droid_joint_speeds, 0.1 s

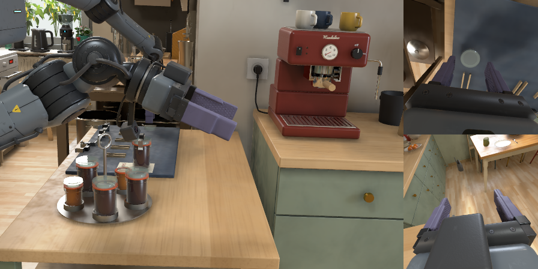R joints -8 22 -6 134 11 -59 16, 526 -291 1134, 93 -9 -36, -10 -100 1, 94. L joints 68 69 -126 36 -42 36 -103, 310 785 860, 0 0 -100, 0 -100 0, 63. Torso joints 514. Base. Camera 472 -960 1302, 2 96 -28, 100 -1 4

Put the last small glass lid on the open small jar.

[0.00, 0.00, 0.01, 0.00, -0.02, 0.00, 0.01, 0.00, 0.00, 0.01, 0.00, 0.02, 0.00, -0.01, 0.00, 0.33, 0.000, 0.000, 0.000, 0.00]
